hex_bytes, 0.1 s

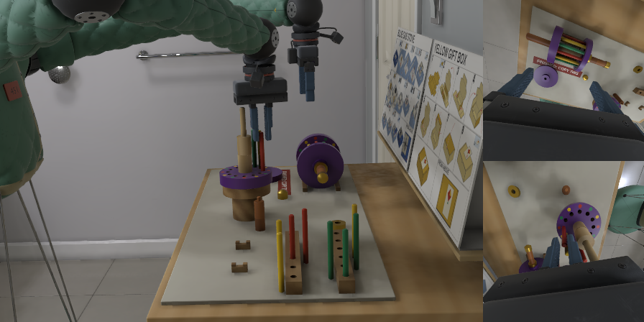R 29 313 1402, 0 100 0, -99 0 -15, 16. L 152 266 1655, 0 100 0, 4 0 -100, 110. Camera 509, -1 26 97, 100 5 0

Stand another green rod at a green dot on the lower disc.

80480C7BC800800800C9F800800800800800800000
